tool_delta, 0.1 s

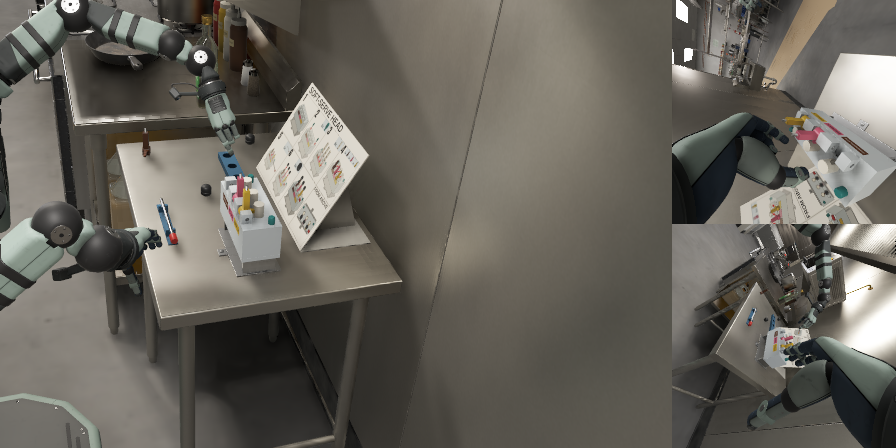R -256 821 1034, 25 93 27, -4 -27 96, 81, tips 13 -10 103, 18 89 104, 3 90 105, -11 90 102. L -165 838 1535, 33 94 11, -31 0 95, 26, tips 13 -12 105, 13 -66 106, 5 -37 62, -8 -34 55. Base. Camera 1954, 6 56 83, 99 -10 0

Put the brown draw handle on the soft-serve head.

R500501500500500500500t500500500i500500500r500500500 L516555495501500503501t500501500i500500500m500500500r500500499 B500500500
